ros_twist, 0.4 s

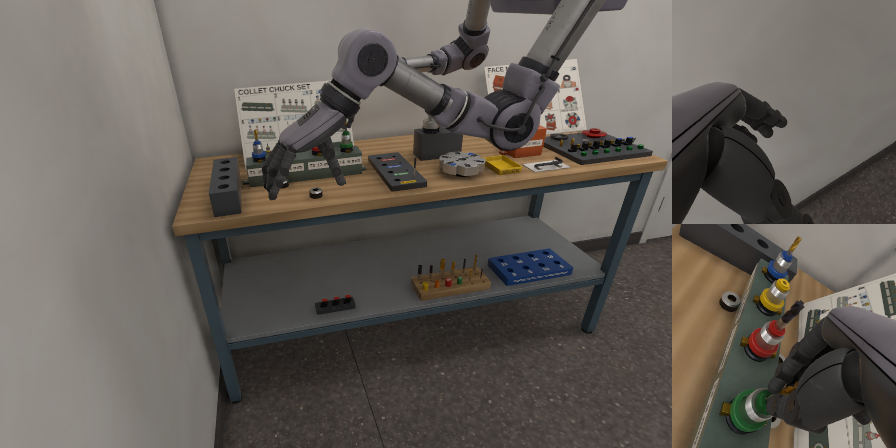R 374 -418 989, -2 1 -100, 97 -24 -2, 0, tips 15 38 124, 21 53 125, 5 52 125, -12 41 59, -27 39 54. L 569 255 1085, 0 0 -100, -100 0 0, 96, tips 15 12 123, 26 -105 124, 5 -106 125, -16 -106 122, -40 -102 103. Base. Camera 612 882 1357, -12 -86 -49, -98 17 -5

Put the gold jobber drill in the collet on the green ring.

right_twist: {linear: {x: 0.000, y: 0.000, z: -0.006}, angular: {x: 0.00, y: 0.00, z: 0.00}}
right_gripper: {position: 0.000}
right_thumb: {thumb_x: 0.000, thumb_y: 0.000, thumb_z: 0.000}
right_index: {index_x: 0.000, index_y: 0.000, index_z: 0.000}
right_middle: {middle_x: 0.000, middle_y: 0.000, middle_z: 0.000}
right_ring: {ring_x: 0.000, ring_y: 0.000, ring_z: 0.000}
right_little: {little_x: 0.000, little_y: 0.000, little_z: 0.000}
left_twist: {linear: {x: 0.000, y: 0.000, z: 0.000}, angular: {x: 0.00, y: 0.00, z: 0.00}}
left_gripper: {position: 0.096}
left_thumb: {thumb_x: 0.000, thumb_y: 0.000, thumb_z: 0.000}
left_index: {index_x: 0.000, index_y: 0.000, index_z: 0.000}
left_middle: {middle_x: 0.000, middle_y: 0.000, middle_z: 0.000}
left_ring: {ring_x: 0.000, ring_y: 0.000, ring_z: 0.000}
left_little: {little_x: 0.000, little_y: 0.000, little_z: 0.000}
cmd_vel: {linear: {x: 0.000, y: 0.000}, angular: {z: 0.000}}
